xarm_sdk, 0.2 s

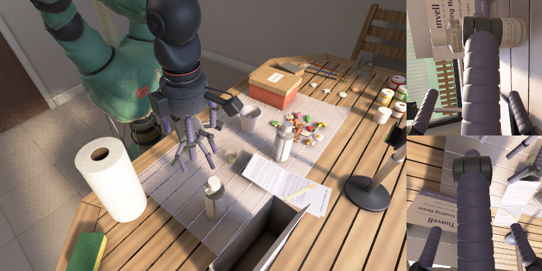R 684 -249 270, 0 0 -100, -74 67 0, 102. L 663 -194 108, 87 -43 -26, -43 -35 -83, 102. Camera 956 -482 624, -51 50 -70, 74 66 -6
right.set_servo_cartesian([683.8, -249.0, 270.4, 179.9, 0.1, -132.2])
right.set_gripper_position(850)
left.set_servo_cartesian([662.5, -193.9, 107.8, -107.5, -29.2, -107.4])
left.set_gripper_position(850)

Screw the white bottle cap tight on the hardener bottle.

right.set_servo_cartesian([684.3, -249.1, 270.0, 179.9, 0.1, -132.1])
left.set_servo_cartesian([647.9, -187.9, 116.9, -107.5, -29.1, -107.4])
